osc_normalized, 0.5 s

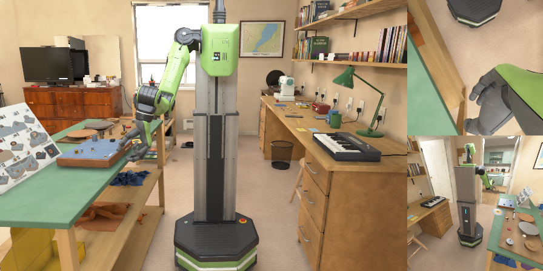R 553 -377 141, 33 -73 -60, -26 54 -80, 32, tips 15 23 124, 24 70 126, 6 70 125, -10 41 66. Base. Camera 1518 -134 475, -96 4 -27, 4 100 0

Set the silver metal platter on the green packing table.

[0.000, 0.000, 0.000, 0.000, 0.000, 0.000, 0.34, 0.000, 0.000, 0.000, 0.000, 0.000, 0.000, 0.000, 0.000, 0.000, 0.000, 0.000, 0.000, -0.418, 0.001, -0.005]
